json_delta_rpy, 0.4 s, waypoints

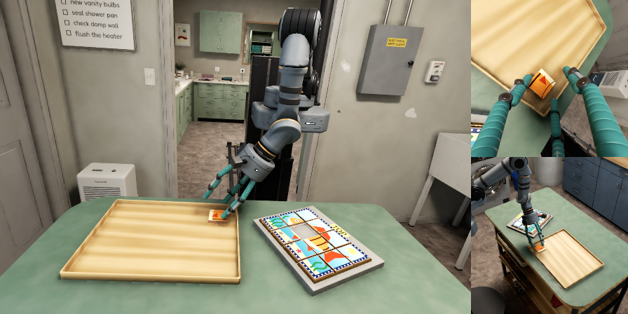R 453 -235 56, -3 -56 -83, -3 -82 56, 76. Base. Camera 1117 -240 475, -93 6 -37, 4 100 6

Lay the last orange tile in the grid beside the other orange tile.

{"arm": {"position": {"x": 3.1, "y": 0.3, "z": -20.4}}}
